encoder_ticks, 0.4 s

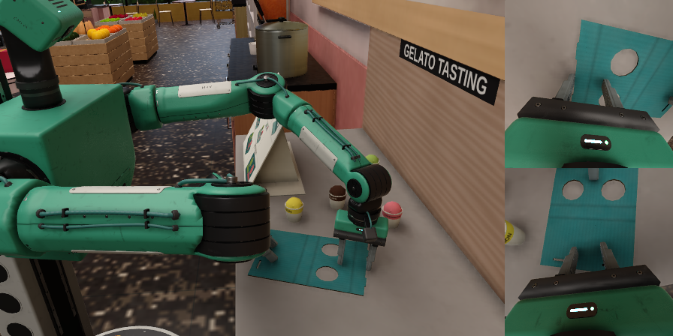R joints 93 4 -114 116 -135 83 -62, 490 74 18, 62 5 -78, 8 -100 0, 44. L joints 94 12 -113 67 106 -74 -48, 686 49 14, -7 1 -100, -98 17 7, 53. Torso joints 545. Base. Camera 571 -707 631, -13 89 -44, 99 13 -4
3111,2091,751,3362,517,2989,1343,44,3123,2182,764,2808,3253,1201,1497,53,545,0,0,2048

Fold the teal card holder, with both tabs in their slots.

3101,2095,740,3349,507,2972,1339,44,3130,2190,766,2827,3251,1201,1507,50,543,0,0,2048
